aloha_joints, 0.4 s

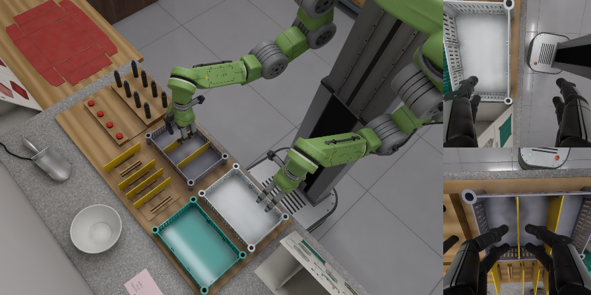R joints 6 -20 72 55 139 126 33, 507 -233 87, 11 4 -99, -12 99 3, 27, tips 18 -21 147, 18 21 147, -18 22 147, -18 -21 147. L joints -11 -51 87 78 64 -148 79, 369 128 133, 1 -6 -100, -99 -13 0, 126, tips 18 74 147, 18 -74 147, -18 -74 147, -18 74 147. Torso joints 838. Base. Camera 822 337 1184, -32 -36 -88, -82 57 6
[-0.184, -0.895, 1.517, 1.367, 1.113, -2.578, 1.383, 1.00, 0.018, 0.074, 0.147, 0.018, -0.074, 0.147, -0.018, -0.074, 0.147, -0.018, 0.074, 0.147, 0.113, -0.350, 1.261, 0.961, 2.421, 2.197, 0.581, 0.21, 0.018, -0.021, 0.147, 0.018, 0.021, 0.147, -0.018, 0.022, 0.147, -0.018, -0.021, 0.147, 0.838, 0.000, 0.000, 0.000]

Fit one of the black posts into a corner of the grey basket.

[-0.185, -0.893, 1.517, 1.364, 1.113, -2.578, 1.383, 1.00, 0.018, 0.074, 0.147, 0.018, -0.074, 0.147, -0.018, -0.074, 0.147, -0.018, 0.074, 0.147, 0.289, -0.439, 1.365, 1.089, 2.424, 2.239, 0.488, 0.22, 0.018, -0.021, 0.147, 0.018, 0.022, 0.147, -0.018, 0.022, 0.147, -0.018, -0.021, 0.147, 0.838, 0.000, 0.000, 0.000]
